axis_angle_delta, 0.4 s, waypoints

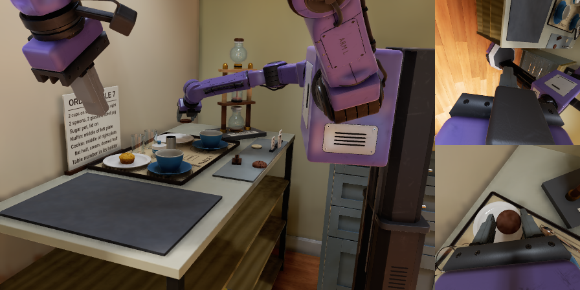R 605 -677 118, 34 -66 -67, -89 -46 0, 54. L 458 481 368, -7 -53 -85, -22 -82 53, 0. Base. Camera 201 1000 464, 15 -95 -26, -99 -16 2

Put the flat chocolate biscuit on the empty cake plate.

right position: 4.4 0.9 -5.8; rotation: -0.01 -0.02 1.00 14.8; gripper: 5.3
left position: 0.0 0.0 0.0; gripper: 0.0
